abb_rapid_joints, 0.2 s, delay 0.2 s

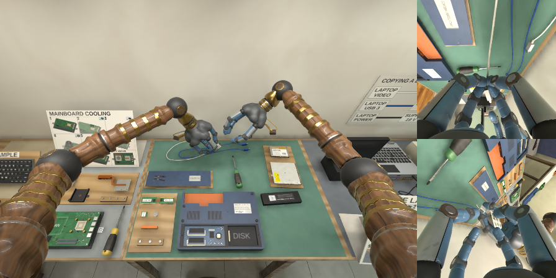R joints 37 59 -67 72 101 -93 -68, 732 -104 225, -27 70 -66, -1 68 73, 48, tips 0 -34 179, 33 0 178, 0 34 179, -34 0 178. L joints 35 63 -86 90 81 -69 -85, 716 -16 150, 1 -50 -87, 72 60 -34, 9, tips 0 13 177, 10 0 176, 3 -15 178, -14 3 178. Torso joints 439. Base. Camera 119 1 862, 68 0 -74, 0 -100 0
T_ROB_R: MoveAbsJ [37.3,58.9,-67.3,71.6,101.5,-92.5,-67.7], vmax, fine, tool0;
T_ROB_R: g_MoveTo 47.7;
T_ROB_R: Set_thumb [0.0,-33.8,178.8];
T_ROB_R: Set_index [33.2,-0.2,178.4];
T_ROB_R: Set_middle [0.1,33.5,178.9];
T_ROB_R: Set_ring [-33.6,-0.4,178.5];
T_ROB_L: MoveAbsJ [34.6,62.8,-86.2,89.8,80.7,-69.1,-85.3], vmax, fine, tool0;
T_ROB_L: g_MoveTo 8.6;
T_ROB_L: Set_thumb [0.0,13.2,177.1];
T_ROB_L: Set_index [10.2,0.0,175.7];
T_ROB_L: Set_middle [2.7,-15.0,177.8];
T_ROB_L: Set_ring [-14.4,3.0,177.6];
Set_torso [438.5];
Set_base [0.0,0.0,0.0];

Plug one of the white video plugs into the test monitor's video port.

T_ROB_R: MoveAbsJ [37.0,57.8,-67.8,72.4,100.3,-91.3,-67.3], vmax, fine, tool0;
T_ROB_R: g_MoveTo 47.5;
T_ROB_R: Set_thumb [0.0,-33.4,178.8];
T_ROB_R: Set_index [32.9,-0.3,178.5];
T_ROB_R: Set_middle [0.1,33.6,178.9];
T_ROB_R: Set_ring [-33.7,-0.4,178.5];
T_ROB_L: MoveAbsJ [37.3,60.3,-84.9,91.8,83.0,-68.0,-87.0], vmax, fine, tool0;
T_ROB_L: g_MoveTo 0.0;
T_ROB_L: Set_thumb [0.0,11.1,176.1];
T_ROB_L: Set_index [8.9,0.2,174.6];
T_ROB_L: Set_middle [-0.3,-8.8,174.7];
T_ROB_L: Set_ring [-9.5,0.0,174.2];
Set_base [0.1,-0.1,0.0];
